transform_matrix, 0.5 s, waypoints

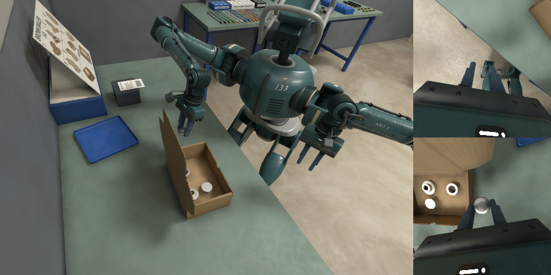R 424 -145 123, 25 -6 -97, -26 -97 -1, 35. L 291 269 159, 21 0 -98, -1 -100 0, 30. Base. Camera 885 274 717, -58 -40 -71, -63 77 9
right matrix: 0.932 -0.261 0.253 0.424 -0.254 -0.965 -0.062 -0.145 0.260 -0.007 -0.965 0.123; gripper: 0.035
left matrix: 0.978 -0.012 0.207 0.291 -0.012 -1.000 0.000 0.269 0.207 -0.003 -0.978 0.159; gripper: 0.030
base: 0.000 0.000 0.000

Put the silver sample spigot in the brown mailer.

right matrix: 0.848 -0.477 0.233 0.452 -0.462 -0.879 -0.117 -0.028 0.261 -0.008 -0.965 0.116; gripper: 0.000
left matrix: 0.978 -0.012 0.207 0.291 -0.012 -1.000 -0.001 0.269 0.207 -0.002 -0.978 0.159
